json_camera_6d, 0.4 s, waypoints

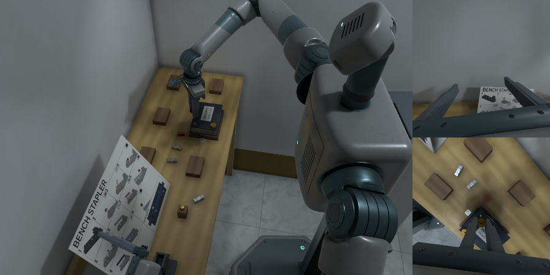R -50 -106 1526, 1 66 75, -42 -68 60, 22. L -260 291 835, -81 -18 57, 36 -91 22, 128. Base. Camera 1203, -1 -66 -75
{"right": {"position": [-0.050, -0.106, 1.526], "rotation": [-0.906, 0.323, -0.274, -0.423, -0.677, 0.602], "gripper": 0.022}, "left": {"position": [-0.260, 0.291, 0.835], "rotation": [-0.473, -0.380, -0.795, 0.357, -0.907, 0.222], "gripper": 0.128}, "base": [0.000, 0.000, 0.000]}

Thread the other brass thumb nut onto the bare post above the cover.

{"right": {"position": [-0.050, -0.104, 1.525], "rotation": [-0.908, 0.314, -0.277, -0.419, -0.679, 0.604], "gripper": 0.012}, "left": {"position": [-0.259, 0.291, 0.835], "rotation": [-0.478, -0.386, -0.789, 0.368, -0.903, 0.219], "gripper": 0.128}, "base": [-0.001, 0.000, 0.000]}
